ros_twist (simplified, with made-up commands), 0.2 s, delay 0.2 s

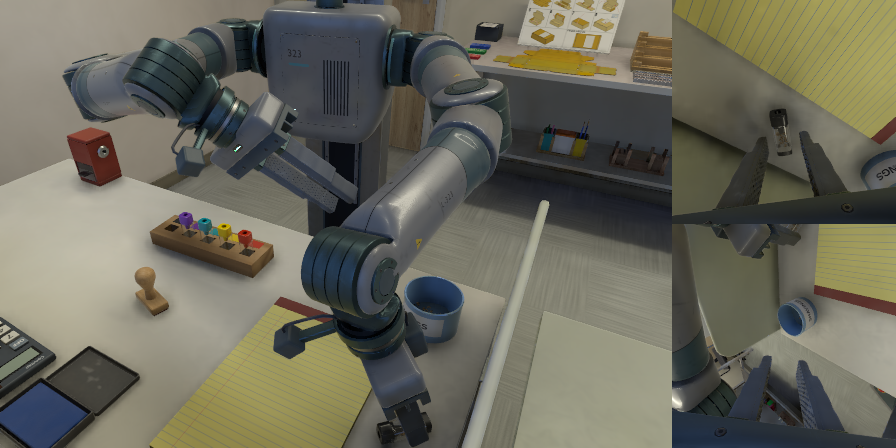R 605 195 224, -32 70 -64, -28 -71 -64, 34. L 774 341 31, -17 26 -95, -84 -55 0, 42. Base. Camera 1122 355 531, -80 -25 -54, -30 95 1

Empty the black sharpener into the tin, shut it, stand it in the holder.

right_twist: {linear: {x: 0.000, y: 0.000, z: 0.000}, angular: {x: 0.00, y: 0.00, z: 0.00}}
right_gripper: {position: 0.034}
left_twist: {linear: {x: 0.000, y: 0.000, z: 0.000}, angular: {x: 0.00, y: 0.00, z: 0.00}}
left_gripper: {position: 0.042}
cmd_vel: {linear: {x: 0.000, y: 0.000}, angular: {z: 0.00}}
